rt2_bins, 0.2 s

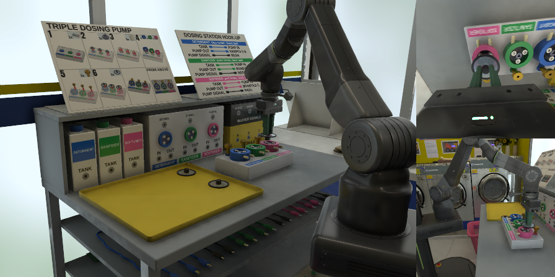R 433 -480 124, 0 -1 -100, 36 93 0, 16. Base. Camera 93 826 418, 40 -88 -24, -91 -42 1

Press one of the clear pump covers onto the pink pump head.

0 122 131 122 128 128 128 237 128 128 128
